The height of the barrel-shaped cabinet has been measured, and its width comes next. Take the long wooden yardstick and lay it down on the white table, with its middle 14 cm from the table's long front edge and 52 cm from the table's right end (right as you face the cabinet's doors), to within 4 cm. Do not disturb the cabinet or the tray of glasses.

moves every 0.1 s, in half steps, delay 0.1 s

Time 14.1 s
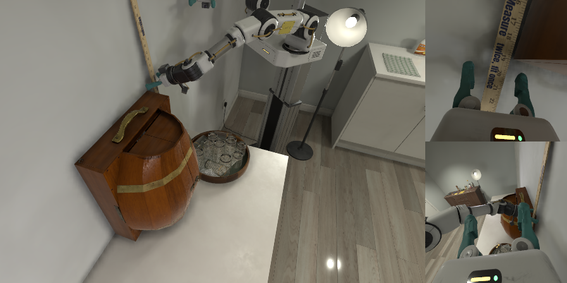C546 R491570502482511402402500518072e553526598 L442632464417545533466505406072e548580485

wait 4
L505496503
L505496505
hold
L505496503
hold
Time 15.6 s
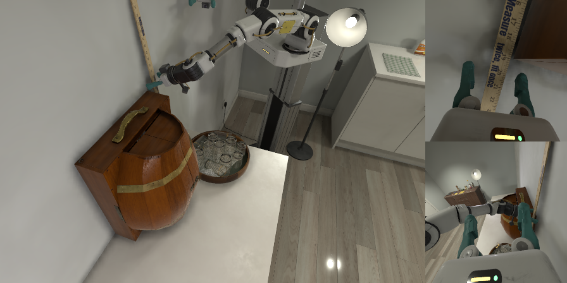C546 R491570502482511402402500518072e553526598 L442632464417545533466506406069e549579485

L502498502500500500460
L503498504500500500471
L505496503
L506488503
L510478503
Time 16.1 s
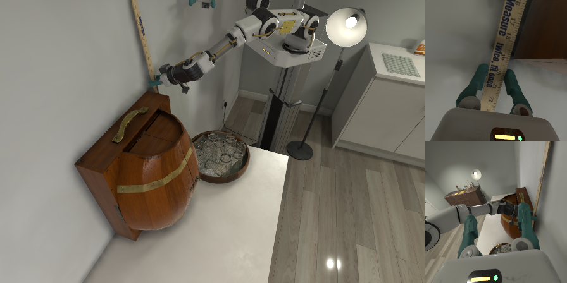C546 R491570502482511402402500518072e553526598 L443632464417545533466506406027e549579485

L519460503499500504500e519464491
L527440504499500506500e529446490
L535422505499500506500e535434493
L541410504501500508500
L545404506501502510500
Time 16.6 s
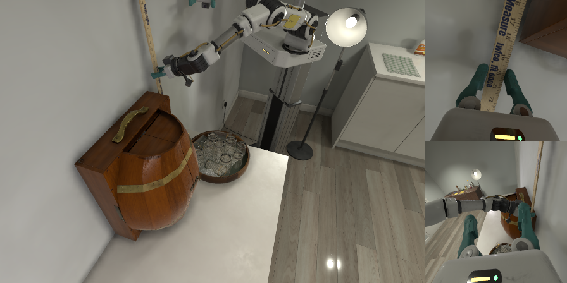C546 R491570502483511402402500518072e553526598 L448618464415542532467503406027e557563483

L547404506499502508500
L551408505499502508500
L555414505499502508500
L559424502499500510500
L559436502499500508500
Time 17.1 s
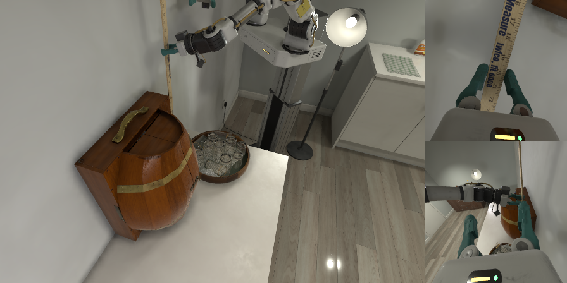C546 R491570502483511402402500518072e553526598 L461595464412536532466501406027e571545488

L549456501
L535476501500502502500
L516490502
L506496501
hold
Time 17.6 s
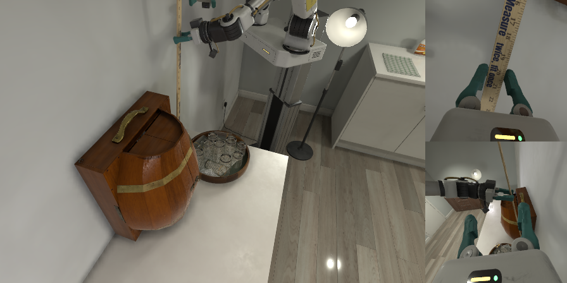C546 R491570502482511402402500518072e552526598 L470588464411533532466499406027e576540490

hold
L512494498500498498500
L523490493497494496500
L542484482495488491500
L558480470490484487500
